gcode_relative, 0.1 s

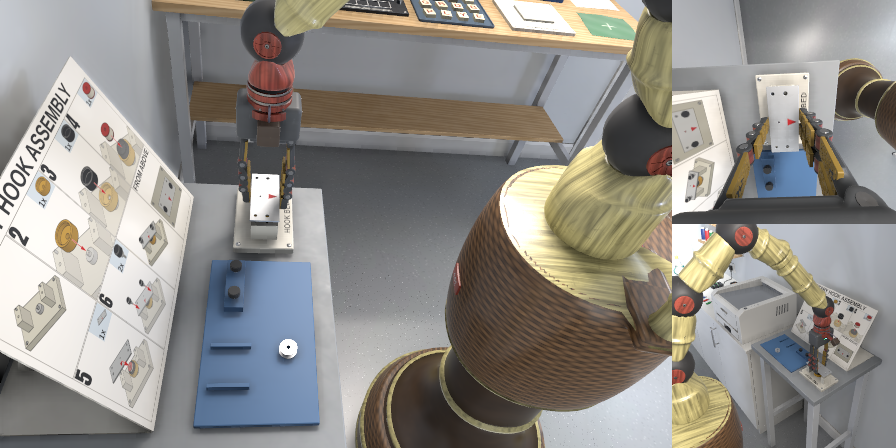R 578 12 76, 0 0 -100, -98 -18 0, 47. Camera 478 633 658, -3 -70 -71, -99 -10 13

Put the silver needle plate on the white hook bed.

G91 G1 X-0.2 Y0.2 Z-1.4 A0.0 B0.0 C0.0 S42.9
